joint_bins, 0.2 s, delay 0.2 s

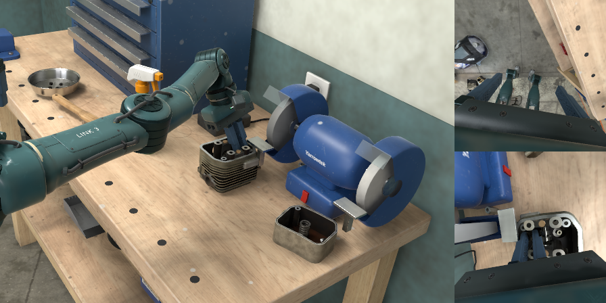R joints 85 34 -76 26 -125 91 -58, 600 -532 86, -5 -39 -92, -75 62 -22, 11. L joints 111 13 -89 90 110 -95 78, 417 -8 227, 0 0 -100, 0 -100 0, 110. Torso joints 397. Camera -474 -622 725, 85 9 -52, 15 -99 7

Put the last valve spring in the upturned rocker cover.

127 129 128 129 128 127 128 25 128 128 128 128 128 128 128 255 128
